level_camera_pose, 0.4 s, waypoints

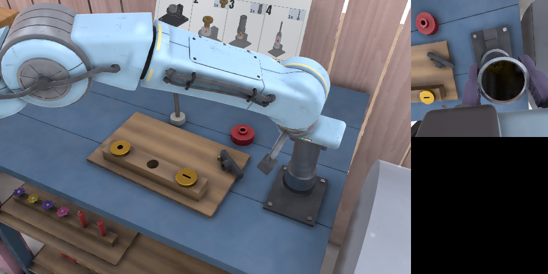R 168 504 527, 22 87 45, 90 0 -44, 48. Camera 1483, -1 69 72, 100 1 0
R542626382522587545590500456048

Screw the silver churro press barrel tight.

R545626384545587522545499411038
